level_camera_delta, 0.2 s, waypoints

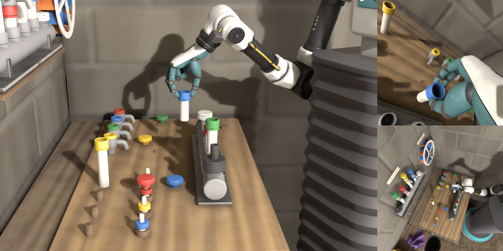R -13 353 1288, 0 100 0, -100 0 7, 25, tips 16 26 124, 24 66 126, 6 66 125, -10 43 56, -22 42 51. Base. Camera 552, 0 33 94, 100 0 0

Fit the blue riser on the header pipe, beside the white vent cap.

R535501517500501500486t503520494i498487496m500492497r500500500l500500500 B500499500
